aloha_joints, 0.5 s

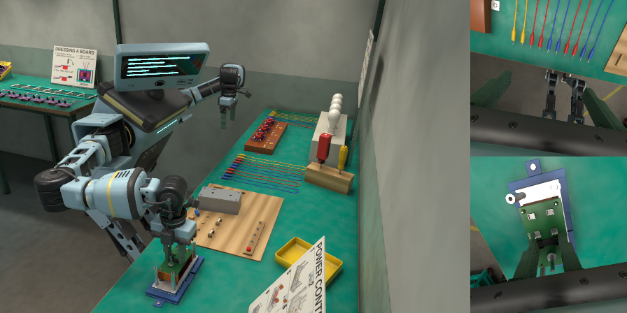R joints 126 78 -91 95 92 -95 -74, 468 -515 71, 0 0 -100, 100 0 0, 30. L joints 142 51 -79 126 118 -104 80, 364 208 211, 1 1 -100, 0 -100 -1, 110. Torso joints 367. Base. Camera 828 -1160 732, -27 86 -43, 95 31 4
[2.474, 0.893, -1.382, 2.204, 2.054, -1.810, 1.392, 1.00, 2.203, 1.369, -1.590, 1.651, 1.603, -1.658, -1.288, 0.27, 0.367, 0.000, 0.000, 0.000]

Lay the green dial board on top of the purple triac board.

[2.474, 0.893, -1.382, 2.204, 2.054, -1.810, 1.392, 1.00, 2.197, 1.371, -1.591, 1.652, 1.601, -1.652, -1.296, 0.37, 0.367, 0.000, 0.000, 0.000]
